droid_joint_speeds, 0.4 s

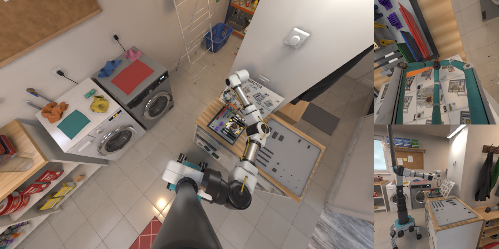R joints 76 16 -70 66 70 -98 28, 713 -99 119, 0 0 -100, 95 31 0, 15, tips 0 -14 198, 13 7 199, -12 6 199. Torso joints 424. Base. Camera 39 14 1063, 33 14 -93, 37 -93 0

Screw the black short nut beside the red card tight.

[-0.11, -0.05, 0.21, -0.01, -0.20, -0.11, 2.04, 1.00, 0.000, 0.000, 0.000, 0.000, 0.000, 0.000, 0.000, 0.000, 0.000, 0.001, 0.000, 0.000, 0.000]
